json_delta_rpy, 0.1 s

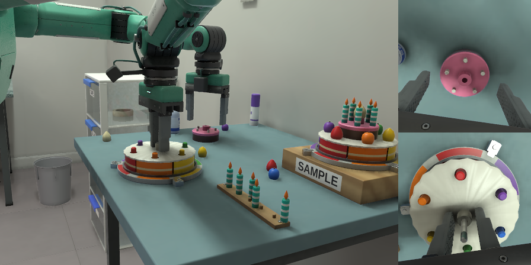R 428 -126 57, 0 0 -100, -21 98 0, 28. L 611 87 60, 0 0 -100, 64 -77 0, 91. Camera 248 -854 260, 33 91 -23, 94 -34 3

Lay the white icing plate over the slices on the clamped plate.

{"right": {"position": {"x": 0.9, "y": -0.4, "z": 0.6}, "grip": 0.30}}
